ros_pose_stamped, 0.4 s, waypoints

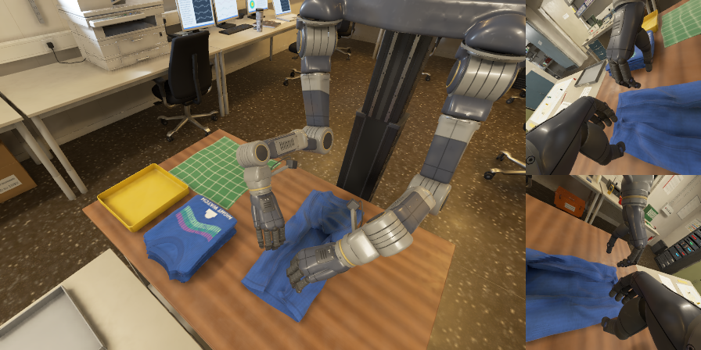R 491 -43 898, 1 3 -100, 51 86 3, 38, tips 15 20 124, 21 74 125, 4 74 125, -13 74 122, -28 76 109. L 527 96 901, 2 -3 -100, -63 78 -4, 38, tips 15 -20 124, 21 -74 125, 4 -74 125, -13 -74 122, -28 -76 109. Base. Camera 834 195 1514, -57 -46 -68, -63 77 1
right_pose: {position: {x: 0.4905, y: -0.0432, z: 0.8983}, orientation: {x: 0.265, y: 0.964, z: 0.014, w: 0.003}}
right_gripper: {position: 0.0383}
right_thumb: {thumb_x: 0.0149, thumb_y: 0.0204, thumb_z: 0.1243}
right_index: {index_x: 0.0213, index_y: 0.0736, index_z: 0.1254}
right_middle: {middle_x: 0.0040, middle_y: 0.0737, middle_z: 0.1251}
right_ring: {ring_x: -0.0126, ring_y: 0.0742, ring_z: 0.1217}
right_little: {little_x: -0.0279, little_y: 0.0759, little_z: 0.1092}
left_pose: {position: {x: 0.5274, y: 0.0962, z: 0.9008}, orientation: {x: -0.335, y: 0.942, z: -0.018, w: 0.004}}
left_gripper: {position: 0.0381}
left_thumb: {thumb_x: 0.0152, thumb_y: -0.0205, thumb_z: 0.1240}
left_index: {index_x: 0.0212, index_y: -0.0735, index_z: 0.1250}
left_middle: {middle_x: 0.0040, middle_y: -0.0737, middle_z: 0.1251}
left_ring: {ring_x: -0.0127, ring_y: -0.0741, ring_z: 0.1219}
left_little: {little_x: -0.0279, little_y: -0.0757, little_z: 0.1094}
base: {forward: 0.0000, left: 0.0000, turn_left: 0.000}

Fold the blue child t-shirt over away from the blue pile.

right_pose: {position: {x: 0.5660, y: -0.0509, z: 0.9062}, orientation: {x: 0.468, y: 0.884, z: 0.000, w: 0.001}}
right_gripper: {position: 0.0403}
right_thumb: {thumb_x: 0.0149, thumb_y: 0.0193, thumb_z: 0.1243}
right_index: {index_x: 0.0213, index_y: 0.0742, index_z: 0.1254}
right_middle: {middle_x: 0.0040, middle_y: 0.0743, middle_z: 0.1250}
right_ring: {ring_x: -0.0126, ring_y: 0.0748, ring_z: 0.1217}
right_little: {little_x: -0.0279, little_y: 0.0774, little_z: 0.1092}
left_pose: {position: {x: 0.5554, y: 0.1140, z: 0.9076}, orientation: {x: -0.547, y: 0.837, z: -0.002, w: -0.001}}
left_gripper: {position: 0.0401}
left_thumb: {thumb_x: 0.0150, thumb_y: -0.0192, thumb_z: 0.1240}
left_index: {index_x: 0.0212, index_y: -0.0741, index_z: 0.1250}
left_middle: {middle_x: 0.0040, middle_y: -0.0743, middle_z: 0.1251}
left_ring: {ring_x: -0.0127, ring_y: -0.0747, ring_z: 0.1218}
left_little: {little_x: -0.0280, little_y: -0.0768, little_z: 0.1094}
base: {forward: 0.0001, left: 0.0001, turn_left: 0.000}
